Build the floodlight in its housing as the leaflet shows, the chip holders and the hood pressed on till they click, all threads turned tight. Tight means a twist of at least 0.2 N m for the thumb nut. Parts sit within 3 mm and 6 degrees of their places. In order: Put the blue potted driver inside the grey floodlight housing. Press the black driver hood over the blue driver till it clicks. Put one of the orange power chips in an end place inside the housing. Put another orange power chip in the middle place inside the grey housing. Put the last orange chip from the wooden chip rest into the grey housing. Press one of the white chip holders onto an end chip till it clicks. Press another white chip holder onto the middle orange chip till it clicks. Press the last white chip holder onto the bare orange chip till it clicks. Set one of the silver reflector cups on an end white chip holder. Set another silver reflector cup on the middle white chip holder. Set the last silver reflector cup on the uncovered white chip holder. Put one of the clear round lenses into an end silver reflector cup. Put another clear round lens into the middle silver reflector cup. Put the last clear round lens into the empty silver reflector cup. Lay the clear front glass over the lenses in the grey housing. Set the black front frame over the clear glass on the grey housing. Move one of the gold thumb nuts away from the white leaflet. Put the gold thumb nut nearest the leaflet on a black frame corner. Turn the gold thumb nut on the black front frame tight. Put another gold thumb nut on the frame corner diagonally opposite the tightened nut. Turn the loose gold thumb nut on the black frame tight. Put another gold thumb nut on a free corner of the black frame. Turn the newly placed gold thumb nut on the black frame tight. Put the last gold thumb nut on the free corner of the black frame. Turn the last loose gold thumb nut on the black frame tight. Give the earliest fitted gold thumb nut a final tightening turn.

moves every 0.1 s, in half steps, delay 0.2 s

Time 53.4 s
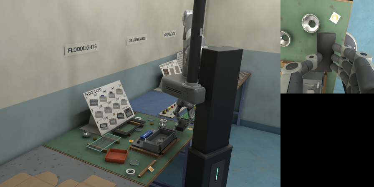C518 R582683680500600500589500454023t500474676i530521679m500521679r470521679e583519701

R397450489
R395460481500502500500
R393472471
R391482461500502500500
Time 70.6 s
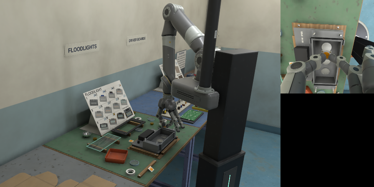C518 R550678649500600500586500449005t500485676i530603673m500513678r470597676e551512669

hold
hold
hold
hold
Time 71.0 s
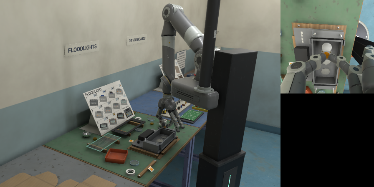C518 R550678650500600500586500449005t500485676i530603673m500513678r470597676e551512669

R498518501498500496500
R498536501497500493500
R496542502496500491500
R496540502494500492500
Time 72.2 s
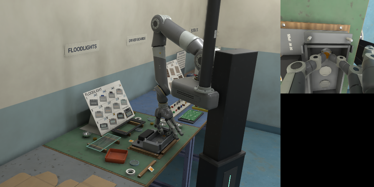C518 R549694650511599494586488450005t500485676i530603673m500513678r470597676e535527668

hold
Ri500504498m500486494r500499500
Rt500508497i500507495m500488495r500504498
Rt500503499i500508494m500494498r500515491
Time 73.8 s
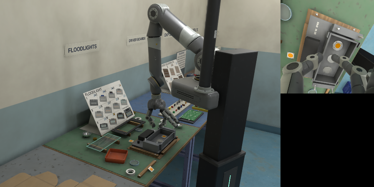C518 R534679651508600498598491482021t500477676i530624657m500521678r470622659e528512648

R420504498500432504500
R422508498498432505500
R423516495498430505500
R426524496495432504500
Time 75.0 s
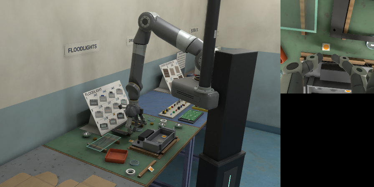C518 R498690648499600497544503590021t500477676i530624657m500521678r470622659e516524643

R503514501
R502530499500502500500
R502540499
R502540499503502501500
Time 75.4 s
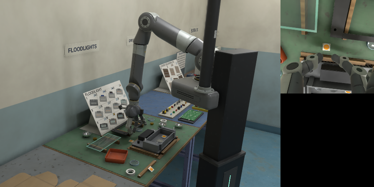C518 R499691648499600497544503590021t500477676i530624657m500521678r470622659e516525643

R502534499
R502528499
R500524500500500500500
R498518501
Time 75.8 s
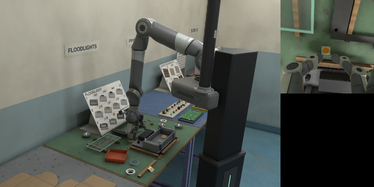C518 R499699648499600498545502589021t500477676i530624657m500521678r470622659e513532644

hold
R500502500
Rt500505500m500496500r500502498
hold
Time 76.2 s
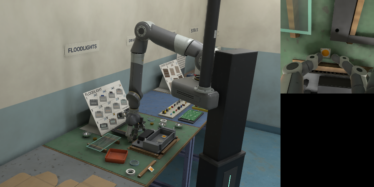C518 R499703648499600498545502589021t500477676i530624657m500521677r470622659e512536644

hold
Rt500505500m500496501
Rt500505500m500496501
Rt500505500
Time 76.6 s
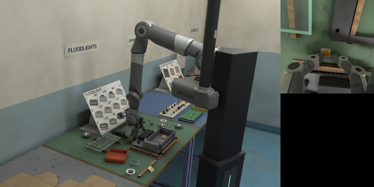C518 R499703647499600498545502589015t500480676i530624657m500518677r470622660e512536645

Rt500505500m500495500
Rt500505500m500495500
Rt500505500m500495500
Rt500502499m500497499
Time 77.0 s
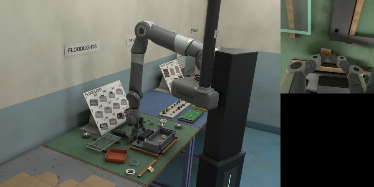C518 R499703648499600498545502589007t500484676i530624657m500514678r470621660e512536644

Rt500505497i500496503m500492496r500501499
Rt500508496i500493506m500486494r500497503
Rt500509495i500493506m500485493r500493506
Ri500492506r500491507
Rt500510496i500492506r500491507
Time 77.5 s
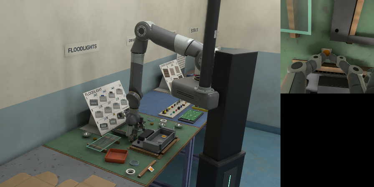C518 R499703648499600498545502589005t500485676i530621660m500514678r470620661e512536644

Rt500510496i500492506r500491507
Ri500492505r500491507
R501496497i500492505r500491507
R500486496i500492505
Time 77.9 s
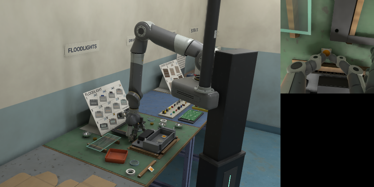C518 R499703648499600499545501589005t500485676i530612667m500513678r470617663e511536644

R501472497i500492505
R502460499
R498454501
R498456501
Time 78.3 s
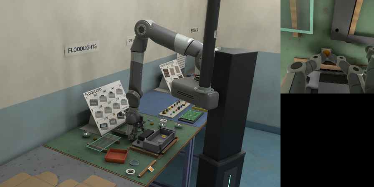C518 R499700647499600499545502589005t500485676i530603673m500513678r470608670e512533643

R503454503
R516450502
R532450499502506499500
R549460491502520499500
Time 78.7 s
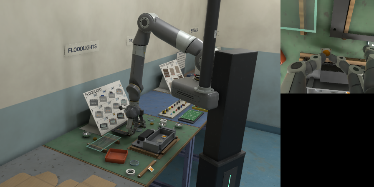C518 R499690648499600498545502589005t500485676i530599675m500513678r470606671e516523642

R555472486499536498500
R559484485499550498500
R563492483500564500500
R564496480500576500500
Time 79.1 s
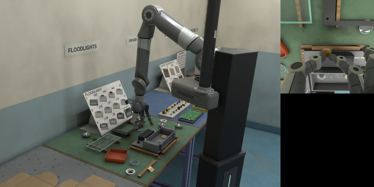C518 R509681646499600499558501581005t500485676i530599675m500513678r470606671e521514641

R563500479500580500500e516498521
R563504479499582498500e517504528
R564506476499586498500e524512544
R564508476501584497500e533520560
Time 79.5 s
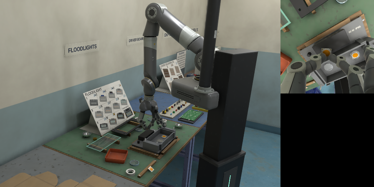C518 R522680642499600500592501540005t500485676i530599675m500513678r470606671e526512645

R556510479502576499500e535526563
R545510482500564500500e535526559
R532508483497550499500e529524546
R524506489499536498500e521518532
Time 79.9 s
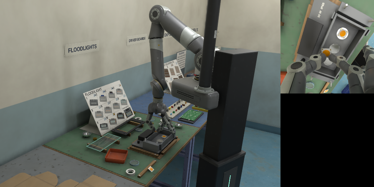C518 R535681637500600501598500478005t500485676i530599675m500513678r470606671e532515657

R515504493500522500500e513512518
Re506504508
hold
R500500500500500500500
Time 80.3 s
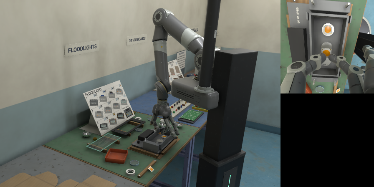C518 R541683635500600500587500450005t500485676i530599675m500513678r470606671e537519665

hold
hold
R497518503494500492500
R495536504491500484500
R493542503492498486500
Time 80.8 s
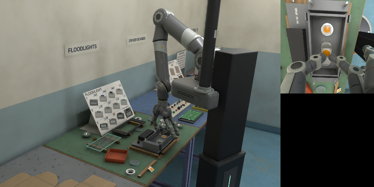C518 R541683635500600500586500450005t500485676i530599675m500513678r470606671e538520665

R495540502493498490500
R498530501497500493500
R500520500
hold
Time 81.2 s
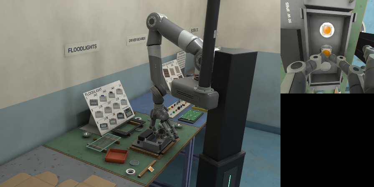C518 R540691635510599494586489451005t500485676i530599675m500513678r470606671e527526660

hold
hold
hold
Ri500500499m500485494
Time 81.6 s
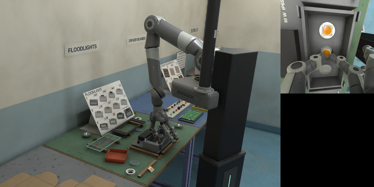C518 R540694635511599494586487450005t500485676i530599675m500513678r470606671e525528659

Rt500507497i500507496m500489495r500505496
Rt500501499i500514491m500496498r500514490
R500490500t500498500i500516490m500501500r500513491
R500478500t500497500i500516489m500502500r500512491
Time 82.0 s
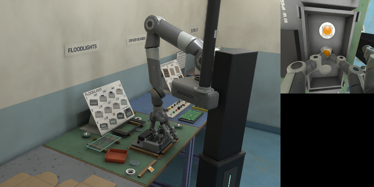C518 R540694635511599494586487450005t500485676i530600674m500513678r470606671e525528659

R500464500i500515489r500505496
R499454498500498500500t500495500m500505500r500508493
R491454491498488501500t500494500m500507500
R482462480496476502500i500503497m500506500
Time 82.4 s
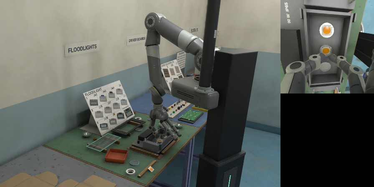C518 R540689635511599494586487450008t500483676i530620661m500515678r470618662e526523656

R471466465496468502500
R466468449496464502500
R466474434495458502500
R466480428495454502500
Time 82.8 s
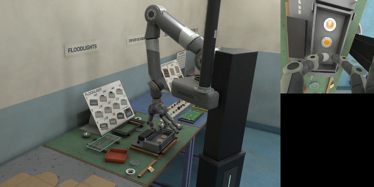C518 R536680631511599494593488465020t500478676i530622659m500521678r470625657e524513645

R467486427495452502500i500504496
R470490424495450502500
R474494422493448503500
R477498420494446505500
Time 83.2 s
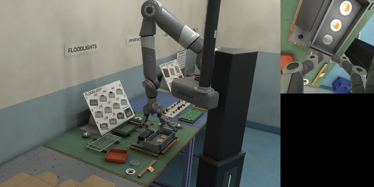C518 R529675616511599494599489499021t500477676i530622659m500521678r470625657e518508625

R482504420497446508500
R484508420500448509500
R489512417505450515500e487512418
R496516417510452522500
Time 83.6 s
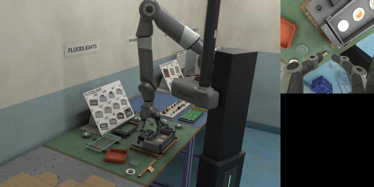C518 R524675598510599495592493539021t500477676i530622659m500521678r470625657e515508608

R505520419513456525500e487530398
R512526424516458526500e490542389
R521534429520464526500e490562380
R531540436523470527500e495582375
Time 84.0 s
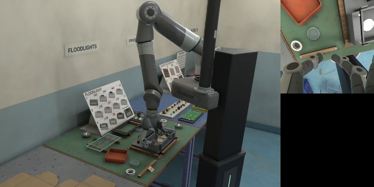C518 R523679580497600503572501570021t500477676i530622659m500521678r470625657e512512587

R538540452521478528500e505590375
R539536469519488527500e522586374
R530526484517494523500e532572391
R523518492513498520500e524558426
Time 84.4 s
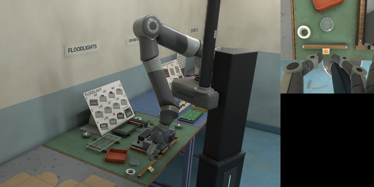C518 R528687567475596515553501585021t500477676i530622659m500521678r470625657e512528561

R512510497e511538466
R503504501502502505500e503514488
hold
R500500500500500500500
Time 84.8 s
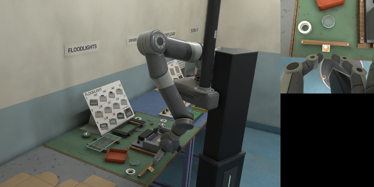C518 R533691564462590522550500587021t500477676i530622659m500521678r470625657e516540544

hold
R501500502t500503500i500502498m500497500
R496512502t500502499m500497499r500499501
R491524504501500502500t500502500m500498500r500499500
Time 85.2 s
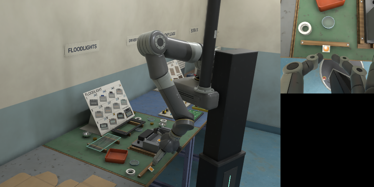C518 R533691564461589523550500586021t500477676i530622659m500521678r470625657e516540544

R485532507t500502499m500497499r500499501
R486534508501500502500t500505499i500500499m500492498r500496504
R486530508t500500501i500504497m500499500r500501499
R489526509t500503500i500503498m500496499r500498502
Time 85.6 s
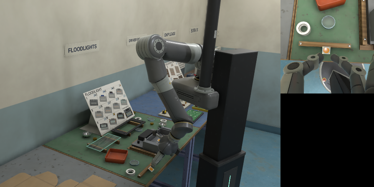C518 R531696565461589523551500586016t500479675i530621660m500519678r470624658e515545544

R492518506t500499501i500505496m500503502r500502498
R495512504i500504496
R496506502
Rr500503497
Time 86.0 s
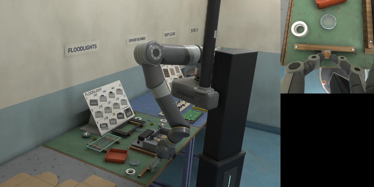C518 R528701567460589523551500586010t500481675i530622659m500515677r470624658e513551545

hold
Rt500503500m500496500r500503497
Rt500505500m500494500r500503497
hold
Rt500505500m500494500
